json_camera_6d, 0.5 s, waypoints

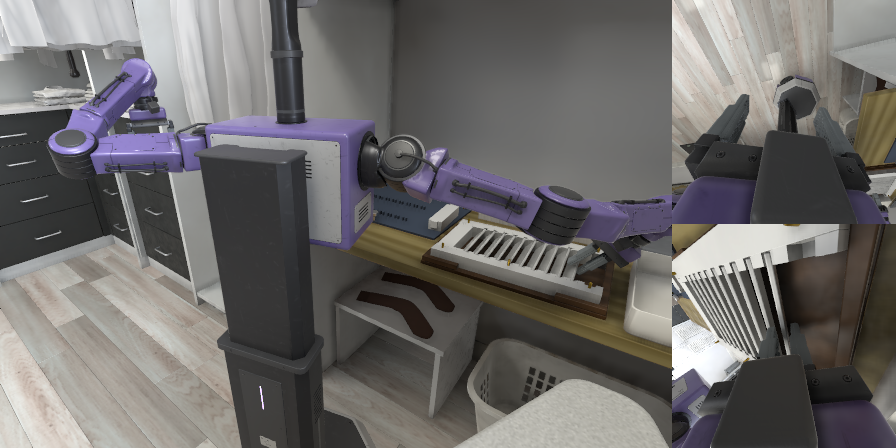R 609 102 936, -48 58 66, 64 74 -19, 20. L -549 -224 1131, 2 92 40, 89 -20 42, 94. Base. Camera 528, -2 -92 -40
{"right": {"position": [0.609, 0.102, 0.936], "rotation": [0.601, -0.334, 0.727, 0.642, 0.742, -0.190], "gripper": 0.020}, "left": {"position": [-0.549, -0.224, 1.131], "rotation": [-0.461, -0.346, 0.817, 0.887, -0.201, 0.415], "gripper": 0.094}, "base": [0.000, 0.000, 0.000]}

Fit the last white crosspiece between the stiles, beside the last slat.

{"right": {"position": [0.621, 0.086, 0.920], "rotation": [0.606, -0.338, 0.720, 0.642, 0.743, -0.191], "gripper": 0.019}, "left": {"position": [-0.549, -0.225, 1.131], "rotation": [-0.455, -0.349, 0.819, 0.890, -0.196, 0.411], "gripper": 0.094}, "base": [0.000, 0.000, 0.000]}
